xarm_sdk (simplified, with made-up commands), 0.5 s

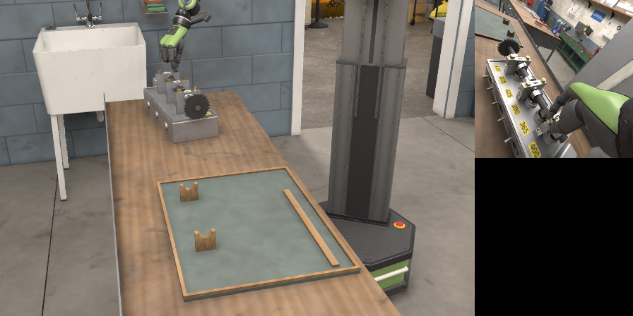R 386 -616 1019, 1 0 -100, 95 -31 1, 0, tips 8 38 125, 23 55 125, 7 45 69, -11 41 61. Base. Camera 2096 211 1562, -85 -30 -43, -33 94 -1
arm.set_servo_cartesian([385.6, -616.2, 1018.8, 179.7, -0.2, 72.2])
arm.set_gripper_position(0)
arm.move_thumb(7.6, 37.9, 125.2)
arm.move_index(23.3, 55.4, 124.9)
arm.move_middle(6.8, 45.0, 69.5)
arm.move_ring(-10.7, 41.3, 61.4)
base.move(0.0, 0.0, 0.0)

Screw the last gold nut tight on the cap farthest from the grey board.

arm.set_servo_cartesian([385.9, -616.1, 1019.0, 179.7, -0.2, 72.2])
arm.move_thumb(17.4, 45.0, 123.1)
arm.move_index(17.2, 50.7, 123.3)
arm.move_middle(6.8, 44.9, 68.6)
arm.move_ring(-10.7, 41.8, 61.1)
